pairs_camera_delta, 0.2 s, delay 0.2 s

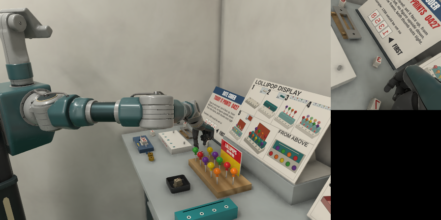R 161 158 1153, 4 95 30, 66 -25 71, 26, tips 15 18 124, 15 75 125, 6 43 74, -10 40 66, -21 39 59. Base. Camera 1377, -4 -95 -31

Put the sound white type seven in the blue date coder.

position x=+5 y=+26 z=+4 rotation rx=+0.0 ry=+0.5 rz=+0.2 grip=+1 thumb thumb_x=+0 thumb_y=-1 thumb_z=+0 index index_x=+0 index_y=+0 index_z=+0 middle middle_x=+0 middle_y=+0 middle_z=+0 little little_x=+0 little_y=+0 little_z=+0 | base forward=+0 left=+0 turn_left=+0.0
